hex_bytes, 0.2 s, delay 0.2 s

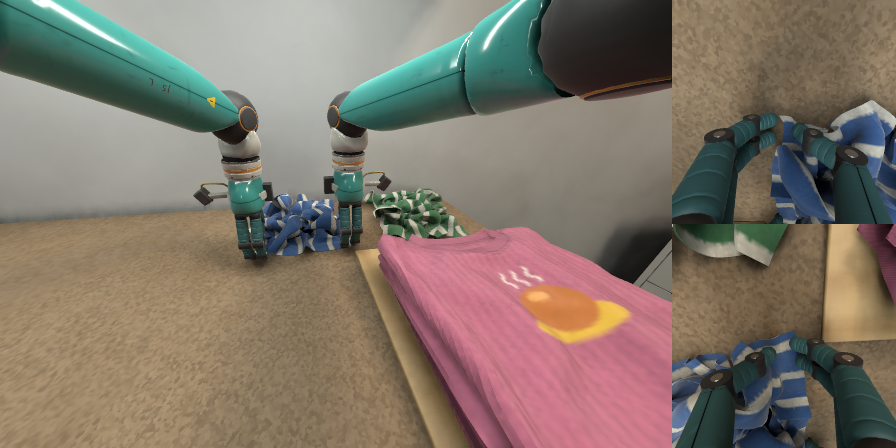R 23 255 415, 0 100 1, 15 0 -99, 17, tips 0 -17 146, 12 14 147, -12 20 147. L -153 256 369, 0 100 1, -14 -1 99, 15, tips 0 17 146, 12 -15 147, -12 -15 146. Base. Head -9 29. Camera 1073, 0 48 88, 100 0 0

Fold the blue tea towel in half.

800800800800800800E578008008008007E47FB8008008007F77FB7FE800800800F0E80083680280082380080081C800800800800800800
